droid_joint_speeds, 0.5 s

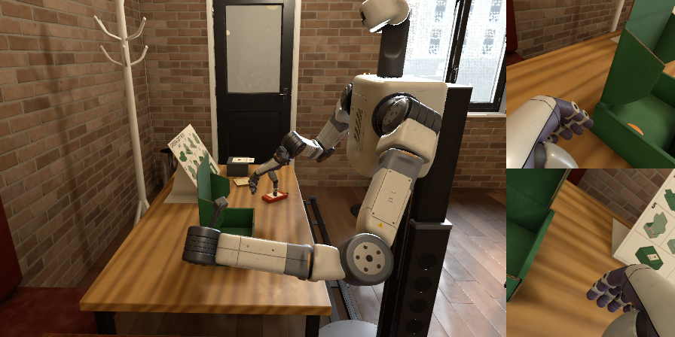R joints 14 43 -44 137 7 -98 68, 403 -186 911, 0 1 -100, 97 -24 0, 70, tips 15 5 125, 21 89 126, 4 89 126, -12 90 122, -27 91 108. L joints 28 37 -16 76 92 -82 -12, 532 236 917, -44 -58 -69, -83 55 6, 81, tips 15 1 124, 21 -95 126, 4 -95 125, -13 -96 122, -27 -93 108. Torso joints 759. Base. Camera 418 993 1413, 2 -94 -33, -100 -2 0

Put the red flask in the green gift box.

[-0.41, 0.31, 0.39, 0.05, 0.02, -0.06, 0.50, 0.19, 0.000, -0.006, 0.000, 0.000, 0.006, 0.000, 0.000, 0.007, 0.000, 0.000, 0.005, 0.000, 0.000, 0.004, -0.002, 0.00, 0.00, 0.00, 0.00, 0.00, 0.00, 0.00, 0.15, 0.000, 0.000, 0.000, 0.000, 0.000, 0.000, 0.000, 0.000, 0.000, 0.000, 0.000, 0.000, 0.000, 0.000, 0.000, -0.001, 0.000, 0.000, 0.000]
